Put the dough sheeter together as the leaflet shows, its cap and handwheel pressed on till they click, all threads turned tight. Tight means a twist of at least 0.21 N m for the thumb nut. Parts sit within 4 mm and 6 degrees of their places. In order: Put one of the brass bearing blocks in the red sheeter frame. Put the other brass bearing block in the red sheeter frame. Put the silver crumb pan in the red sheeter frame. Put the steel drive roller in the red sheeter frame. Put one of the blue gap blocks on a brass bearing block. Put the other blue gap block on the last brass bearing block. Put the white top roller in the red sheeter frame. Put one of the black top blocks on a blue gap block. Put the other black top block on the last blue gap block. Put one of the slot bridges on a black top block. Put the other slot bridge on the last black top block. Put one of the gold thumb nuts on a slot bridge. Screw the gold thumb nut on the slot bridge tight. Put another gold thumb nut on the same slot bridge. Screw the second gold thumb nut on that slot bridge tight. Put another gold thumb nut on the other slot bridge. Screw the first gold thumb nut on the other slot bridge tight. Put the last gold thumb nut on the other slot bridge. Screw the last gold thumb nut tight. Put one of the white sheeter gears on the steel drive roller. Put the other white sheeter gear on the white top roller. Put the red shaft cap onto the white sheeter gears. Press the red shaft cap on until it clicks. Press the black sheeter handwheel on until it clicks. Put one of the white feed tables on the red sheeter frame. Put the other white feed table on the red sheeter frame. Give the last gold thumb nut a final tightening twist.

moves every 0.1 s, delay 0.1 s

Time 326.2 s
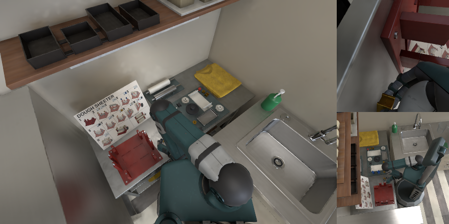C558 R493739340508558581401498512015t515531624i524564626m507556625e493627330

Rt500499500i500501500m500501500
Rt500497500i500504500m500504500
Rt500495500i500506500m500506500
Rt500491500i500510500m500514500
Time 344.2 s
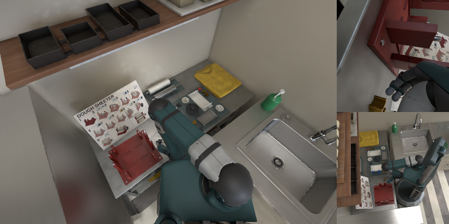C558 R494736337507561579401495513035t515522624i524571626m506571625e492625329

R500509505
R500504503500501500500
hold
hold
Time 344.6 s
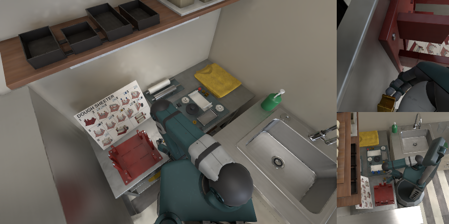C558 R494739339508561579401495514034t515522624i523571625m506571625e493628330

Rt500505500i500495500m500495500
hold
R501501500t500505500i500494500m500495500
Rt500504500i501494500m500495500
Rt500504500i501494500m500495500
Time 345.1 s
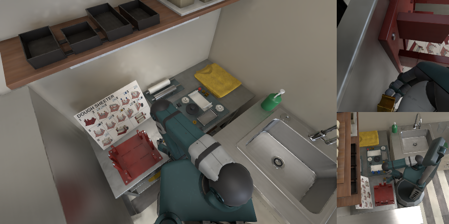C558 R494739339508561579401495515025t515527624i523568626m506566625e493628330

Rt500504500i501493500m500495500
Rt499500500i500492499m500495500
Ri500497499m500495500
Rm500495500
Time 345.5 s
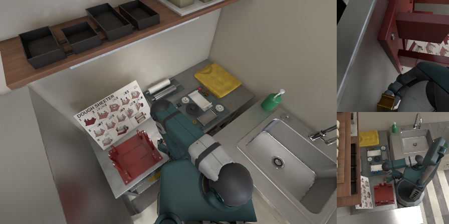C558 R494739339508560579401494515018t515529625i524564627m506560625e493628330

Rm500495500
Rm500495500
Rt501505499i500497499m500499499
Rt501509498i500495499m500498498
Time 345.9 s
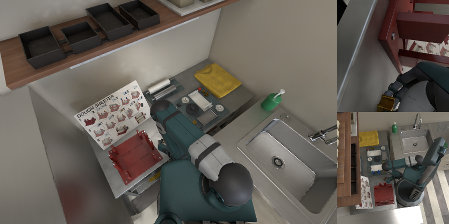C558 R494739339508560579401494515017t515527625i523564626m507555626e493628330

Rt501512497i500494498m499496497
hold
hold
R501501500500500500500t501505499i500497500m500497499
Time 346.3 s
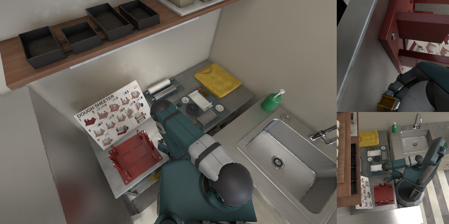C558 R494739339508560579401494515015t515530624i523563625m506556626e493628330

R500500500t500499500i500500501m501500500
Rt500498500i500502500m500502500
Rt500496500i500505500m500505500
Rt500491500i500510500m500516500
